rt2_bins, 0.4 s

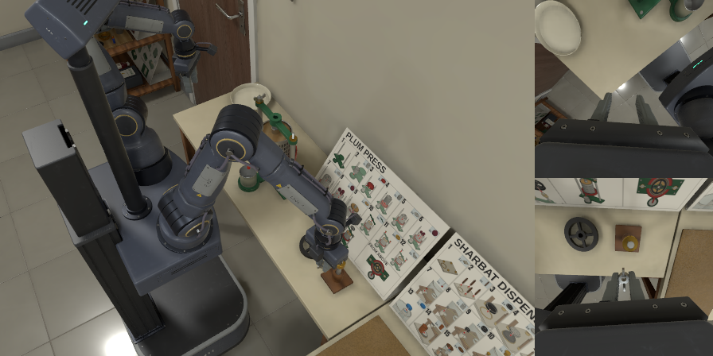R 325 -454 134, 0 0 -100, 12 -99 0, 17. L 305 274 252, 0 0 -100, -71 -70 0, 43. Base. Camera -111 -887 1236, 33 54 -78, 85 -53 -1

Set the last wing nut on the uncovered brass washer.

0 146 189 166 128 127 147 255 128 128 128 128 128 128 155 128 128 128
